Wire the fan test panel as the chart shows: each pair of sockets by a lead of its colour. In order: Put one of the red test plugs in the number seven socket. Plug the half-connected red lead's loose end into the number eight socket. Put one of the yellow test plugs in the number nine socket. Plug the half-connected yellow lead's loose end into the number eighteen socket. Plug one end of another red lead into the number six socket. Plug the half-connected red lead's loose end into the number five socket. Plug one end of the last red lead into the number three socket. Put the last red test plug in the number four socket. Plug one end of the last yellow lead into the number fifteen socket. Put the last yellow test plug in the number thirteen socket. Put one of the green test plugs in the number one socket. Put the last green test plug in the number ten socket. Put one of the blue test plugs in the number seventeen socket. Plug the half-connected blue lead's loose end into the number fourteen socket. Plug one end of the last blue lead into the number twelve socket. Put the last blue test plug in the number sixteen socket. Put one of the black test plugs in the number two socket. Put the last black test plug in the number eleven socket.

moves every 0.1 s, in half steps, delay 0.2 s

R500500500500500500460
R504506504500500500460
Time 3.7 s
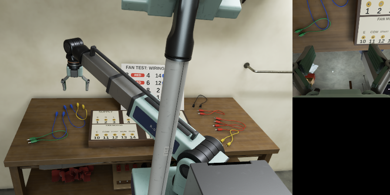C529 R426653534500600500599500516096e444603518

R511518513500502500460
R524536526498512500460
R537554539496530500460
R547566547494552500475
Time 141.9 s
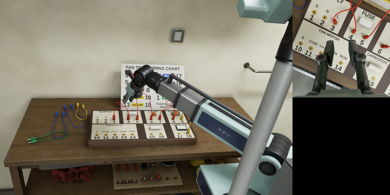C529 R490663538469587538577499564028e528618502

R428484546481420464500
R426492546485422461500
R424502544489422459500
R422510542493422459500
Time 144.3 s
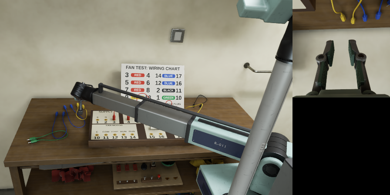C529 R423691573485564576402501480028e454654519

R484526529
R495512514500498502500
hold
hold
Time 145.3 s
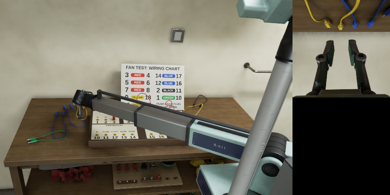C529 R416701582474559577405500468028e452665526

R481540559500506500500
R476552572500506500500
R476556572500504500500
R481550559
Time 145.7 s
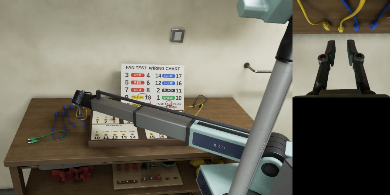C529 R414705587476559577405500470023e449668531

R489536541
R494520522
hold
hold
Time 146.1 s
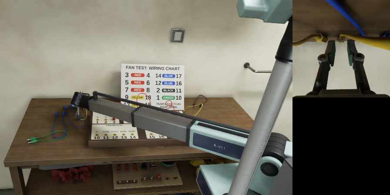C529 R411713597477559578404500471023e445676541

R500500500500500500477
hold
hold
hold
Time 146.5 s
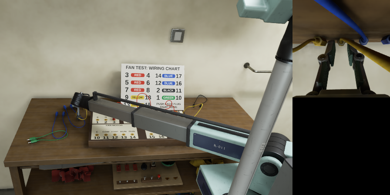C529 R410714599477559578404500471023e444677542

hold
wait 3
R500484498
R504466494498500500500
R511430487492502499500
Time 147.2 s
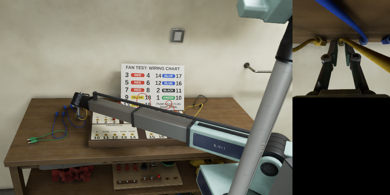C529 R410714599477559578404500471014e444677542

R522400480486506497500
R532378472476516494500
R541368467469526491500
R545370463461538491500
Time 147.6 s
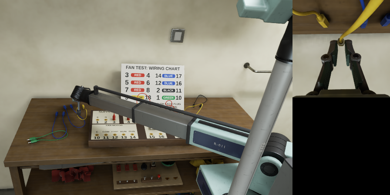C529 R412702596479562575404500473014e445667541

R547376464456548493500
R549384468456558495500
R550392474456564499500
R552398480458568501500
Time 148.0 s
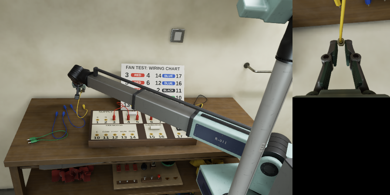C529 R420681591496578563400500494014e444641542

R551402484458572505500
R551404488459576509500
R549406492463578511500
R547406494467578515500
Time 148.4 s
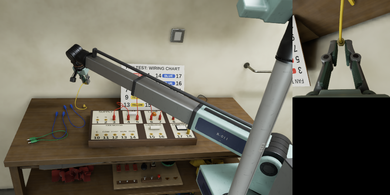C529 R428665587515590540405502531014e440619549

R545404493469578516500
R541404491473578518500
R535402485476578520500
R528404474480578521500
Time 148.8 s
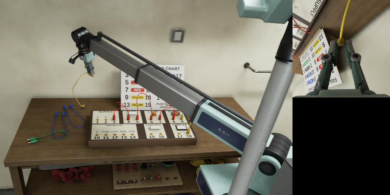C529 R436649586518597514427504568014e444601562

R523404464484580521500
R520408449486580519500
R521414435490582519500
R524422420493582517500
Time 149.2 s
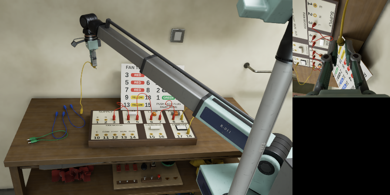C529 R440633581509600497463506593014e453585568

R529432406495582516500
R534442398497584514500
R538454397499584512500
R540464399499586510500
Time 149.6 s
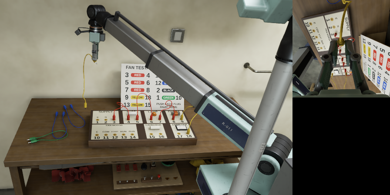C529 R444620568496600492508508599014e463573560

R538476403499586510500
R533482408499586508500
R529486414501588508500
R527486418502588506500
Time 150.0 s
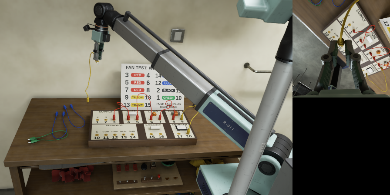C529 R451615552487599496553510584014e475568543

R523486418502588506500
R525488414500586504500
R527490408498584504500
R536500405498582502500
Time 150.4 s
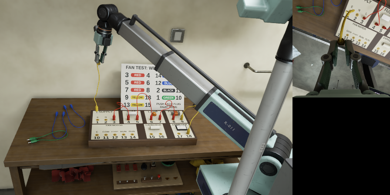C529 R455612538484599504586512549014e483567525

R542516401494576502500
R551550410492564501500
R556584420488550503500
R561620441486532501500
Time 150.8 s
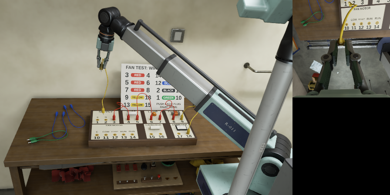C529 R461613522485598510599514506014e488567508

R559644461488518501500
R560654481496508498500
R562656497511504493500
R572648508525502488500
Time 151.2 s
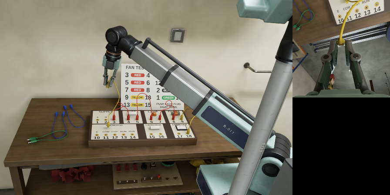C529 R470632513486599506598515486014e497582499

R581640514537502485500
R595626522546504482500
R606612524550504482500
R618596527550506480500
